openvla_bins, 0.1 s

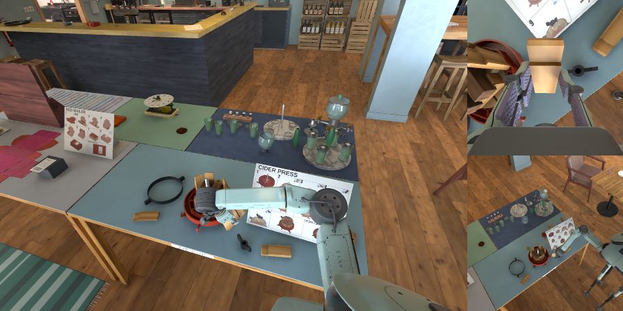R -6 243 982, 32 41 85, 49 69 -53, 41. Base. Camera 952, -4 -79 -62

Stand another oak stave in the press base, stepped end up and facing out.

109 122 131 133 130 115 68 128 128 128
